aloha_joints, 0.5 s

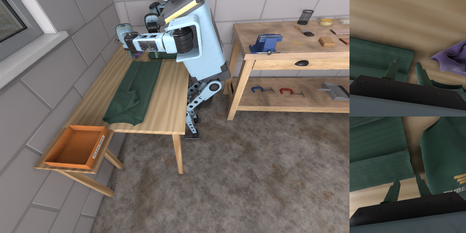R joints 108 38 -97 138 -102 87 102, 310 -127 877, 0 -1 -100, -1 -100 1, 42. L joints 106 -15 -86 48 -101 88 63, 534 -127 874, 0 -1 -100, -1 -100 1, 43. Torso joints 416. Base. Camera -8 1019 1481, 13 -62 -77, -99 -11 -8
[1.848, -0.265, -1.508, 0.843, -1.764, 1.534, 1.095, 0.39, 1.889, 0.659, -1.687, 2.406, -1.781, 1.521, 1.773, 0.38, 0.416, 0.000, 0.000, 0.000]

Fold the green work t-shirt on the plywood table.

[1.797, -0.279, -1.538, 0.806, -1.787, 1.485, 1.080, 0.42, 1.823, 0.657, -1.740, 2.376, -1.887, 1.493, 1.756, 0.41, 0.416, 0.000, 0.000, 0.000]
